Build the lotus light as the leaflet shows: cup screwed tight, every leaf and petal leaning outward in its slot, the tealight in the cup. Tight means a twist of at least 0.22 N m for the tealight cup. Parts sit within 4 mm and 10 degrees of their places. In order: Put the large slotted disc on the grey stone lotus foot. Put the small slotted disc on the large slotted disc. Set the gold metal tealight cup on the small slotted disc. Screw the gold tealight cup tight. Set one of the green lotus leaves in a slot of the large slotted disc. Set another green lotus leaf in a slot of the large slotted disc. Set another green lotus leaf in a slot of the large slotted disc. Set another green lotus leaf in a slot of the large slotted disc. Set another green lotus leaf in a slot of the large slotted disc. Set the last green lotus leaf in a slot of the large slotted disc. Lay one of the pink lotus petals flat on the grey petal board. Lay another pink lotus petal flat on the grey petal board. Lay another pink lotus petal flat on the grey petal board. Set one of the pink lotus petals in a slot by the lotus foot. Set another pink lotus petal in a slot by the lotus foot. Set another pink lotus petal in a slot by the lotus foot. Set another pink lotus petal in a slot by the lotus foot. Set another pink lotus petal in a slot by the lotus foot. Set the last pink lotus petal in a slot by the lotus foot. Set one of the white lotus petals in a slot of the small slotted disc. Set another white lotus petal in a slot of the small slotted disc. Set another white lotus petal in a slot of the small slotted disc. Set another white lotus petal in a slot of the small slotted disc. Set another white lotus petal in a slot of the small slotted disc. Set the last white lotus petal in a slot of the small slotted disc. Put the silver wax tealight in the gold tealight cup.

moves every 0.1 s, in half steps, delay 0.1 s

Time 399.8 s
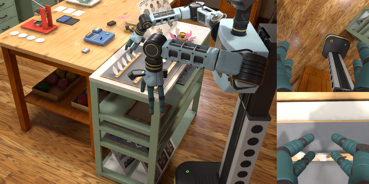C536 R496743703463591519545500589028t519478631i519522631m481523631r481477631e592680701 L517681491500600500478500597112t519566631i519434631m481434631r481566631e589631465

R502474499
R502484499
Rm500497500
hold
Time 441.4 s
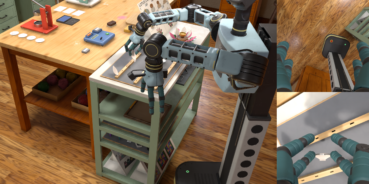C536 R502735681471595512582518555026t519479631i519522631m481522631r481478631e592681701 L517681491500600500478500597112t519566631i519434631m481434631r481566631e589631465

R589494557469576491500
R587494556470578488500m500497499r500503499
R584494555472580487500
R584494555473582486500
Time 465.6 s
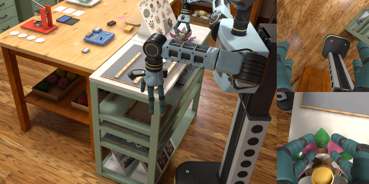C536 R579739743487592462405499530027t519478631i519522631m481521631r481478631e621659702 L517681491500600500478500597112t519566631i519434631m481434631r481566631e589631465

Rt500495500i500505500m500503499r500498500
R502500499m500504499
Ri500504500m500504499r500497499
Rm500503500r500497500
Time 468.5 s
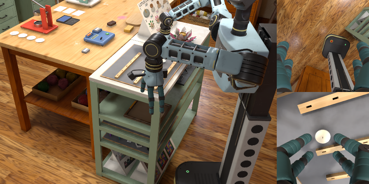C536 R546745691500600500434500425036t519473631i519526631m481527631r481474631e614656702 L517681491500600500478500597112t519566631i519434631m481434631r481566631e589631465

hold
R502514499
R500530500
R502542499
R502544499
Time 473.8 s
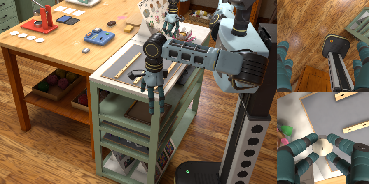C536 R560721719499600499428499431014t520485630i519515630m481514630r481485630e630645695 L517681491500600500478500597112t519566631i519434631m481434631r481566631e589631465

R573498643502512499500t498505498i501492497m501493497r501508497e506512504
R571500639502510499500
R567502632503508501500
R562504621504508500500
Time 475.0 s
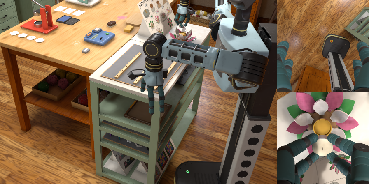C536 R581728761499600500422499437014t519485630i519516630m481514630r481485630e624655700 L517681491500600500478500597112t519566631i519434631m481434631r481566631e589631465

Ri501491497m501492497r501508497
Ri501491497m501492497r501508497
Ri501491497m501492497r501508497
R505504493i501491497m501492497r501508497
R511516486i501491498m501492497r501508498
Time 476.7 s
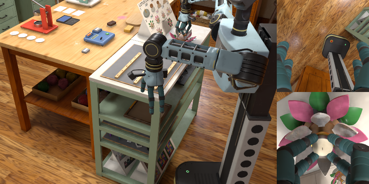C536 R584739757499600500422499437014t519484630i519516630m481515630r481485630e626655700 L517681491500600500478500597112t519566631i519434631m481434631r481566631e589631465

Ri502491497m502493497r502508497
Ri502492497m502493497r502508497
Ri502492497m502493497r502508497
Ri502492497m502493497r502508497
Rt499504499i501494498m501495498r501506498
Rt500501500i500498500m500498500r500502500
Rt500499500i500501500m500501500r500499500
Rt500497500i500503500m500503500r500497500
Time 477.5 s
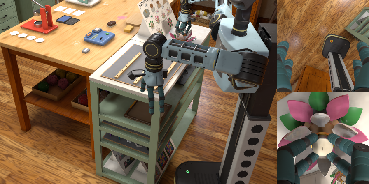C536 R584739757499600500422500437017t520484630i519517631m481515630r481484630e625655700 L517681491500600500478500597112t519566631i519434631m481434631r481566631e589631465

Rt500495500i500504500m500505500r500495500
Rt499492501i500506500m500508501r500492501
Rt499492501i500507500m500508501r500491501
Rt499495501i500504500m500505501
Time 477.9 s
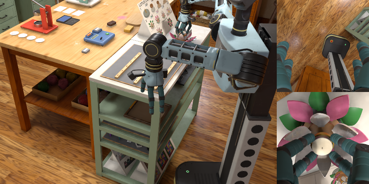C536 R584740757499600500422500437030t519476631i519523631m481522631r481478631e625655700 L517681491500600500478500597112t519566631i519434631m481434631r481566631e589631465

Rt500499500r500498500
Rt500501500
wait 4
R504474498e510498497
R503450496t500494500i500506500m500506500r500494500
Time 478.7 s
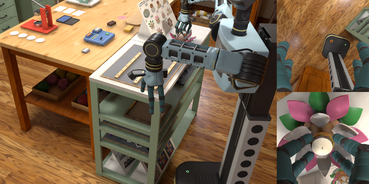C536 R584740757499600500422500437032t519476631i519524631m481524631r481475631e626655700 L517681491500600500478500597112t519566631i519434631m481434631r481566631e589631465

R507422492t500486500i500514500m500514500r500487500
R511408486
R516406479
R521410474500500500500i500504500
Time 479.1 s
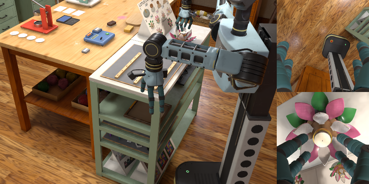C536 R585728756499600501422500437055t519463631i519535631m481535631r481465631e630650697 L517681491500600500478500597112t519566631i519434631m481434631r481566631e589631465

R523422474
R523432474
R520444477
R516456481
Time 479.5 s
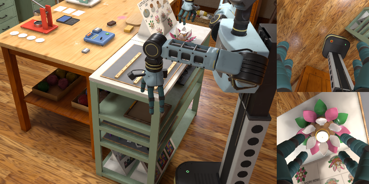C536 R588715752499600501422500437059t519462631i519538631m481538631r481463631e635644693 L517681491500600500478500597112t519566631i519434631m481434631r481566631e588631465

R510470489
hold
R505494496
hold
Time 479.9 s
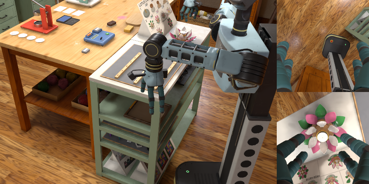C536 R589711750499600501422500437059t519462631i519538631m481538631r481463631e636642691 L517681491500600500478500597112t519566631i519434631m481434631r481566631e589631465

hold
hold
hold
hold
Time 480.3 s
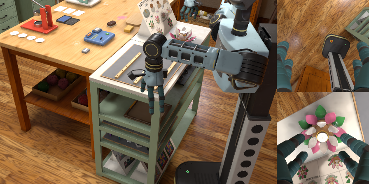C536 R589711750499600500422500437059t519462631i519538631m481538631r481463631e636642691 L517681491500600500478500597112t519566631i519434631m481434631r481566631e589631465

hold
hold
hold
hold
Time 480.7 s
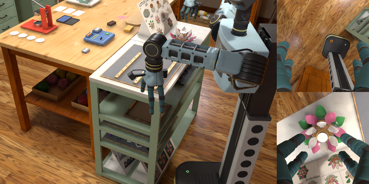C536 R589711750499600500422500437059t519462631i519538631m481538631r481463631e636642691 L517681491500600500478500597112t519566631i519434631m481434631r481566631e589631465

done
